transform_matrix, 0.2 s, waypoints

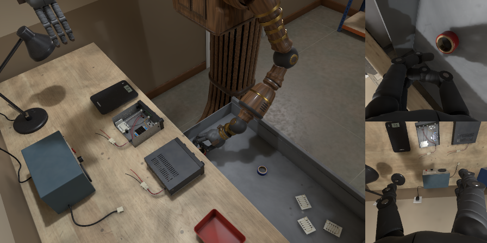R 689 20 728, 0 0 -100, 0 100 0, 126, tips 0 -75 145, 23 74 147, 0 74 147, -23 74 147. L 361 283 73, 61 -44 -66, -21 71 -67, 0, tips 0 -24 112, 23 5 135, 0 -27 147, -23 -7 145. Camera 795 880 1147, -34 -55 -76, -80 59 -8
right matrix: -1.000 0.000 0.000 0.689 0.000 1.000 0.000 0.020 0.000 0.000 -1.000 0.728; gripper: 0.126; thumb: 0.000 -0.075 0.145; index: 0.023 0.074 0.147; middle: 0.000 0.074 0.147; ring: -0.023 0.074 0.147
left matrix: -0.760 -0.211 0.615 0.361 -0.551 0.711 -0.437 0.283 -0.345 -0.670 -0.657 0.073; gripper: 0.000; thumb: 0.000 -0.024 0.112; index: 0.023 0.005 0.135; middle: 0.000 -0.027 0.147; ring: -0.023 -0.007 0.145

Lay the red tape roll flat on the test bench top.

right matrix: -1.000 0.000 -0.001 0.689 0.000 1.000 0.000 0.019 0.001 0.000 -1.000 0.728
left matrix: -0.811 -0.249 0.529 0.355 -0.501 0.763 -0.409 0.283 -0.302 -0.597 -0.744 0.074; gripper: 0.043; thumb: 0.000 0.029 0.144; index: 0.023 -0.032 0.147; middle: 0.000 -0.035 0.147; ring: -0.023 -0.034 0.147
